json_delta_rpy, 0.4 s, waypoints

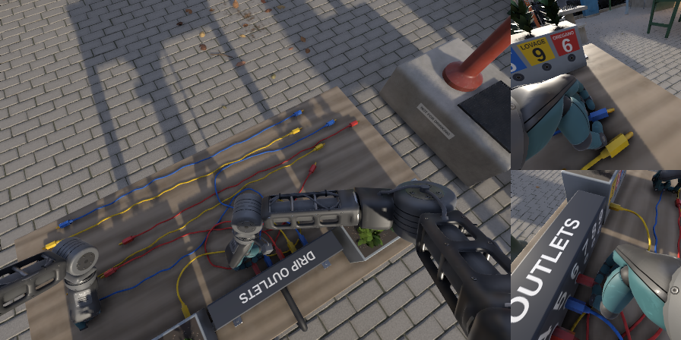R 254 -15 28, -25 -43 -86, -30 88 -35, 0, tips 17 39 105, 19 55 108, 7 44 63, -10 42 56. L 233 476 -4, -3 39 -92, 99 13 3, 14, tips 17 -26 106, 18 -67 107, 6 -43 74, -10 -40 66. Base. Camera 217 -11 793, 39 -8 -92, -19 -98 0

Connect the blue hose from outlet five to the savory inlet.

{"right": {"position": {"x": 2.5, "y": -0.1, "z": 1.0}, "rotation": {"roll": 0.0, "pitch": -0.1, "yaw": -0.2}, "grip": 0.10, "thumb": {"thumb_x": 0.6, "thumb_y": -11.4, "thumb_z": 1.2}, "index": {"index_x": -1.0, "index_y": 13.1, "index_z": 0.4}, "middle": {"middle_x": -1.0, "middle_y": -0.7, "middle_z": 9.8}, "ring": {"ring_x": 0.0, "ring_y": -1.4, "ring_z": 8.0}}, "left": {"position": {"x": 2.2, "y": 0.6, "z": 0.0}, "rotation": {"roll": 0.0, "pitch": -0.3, "yaw": 0.0}, "grip": 0.06, "thumb": {"thumb_x": 0.0, "thumb_y": -4.0, "thumb_z": 0.0}, "index": {"index_x": 0.1, "index_y": 6.3, "index_z": 0.4}, "middle": {"middle_x": 0.0, "middle_y": -0.2, "middle_z": -0.3}, "ring": {"ring_x": 0.0, "ring_y": 0.0, "ring_z": 0.1}}}
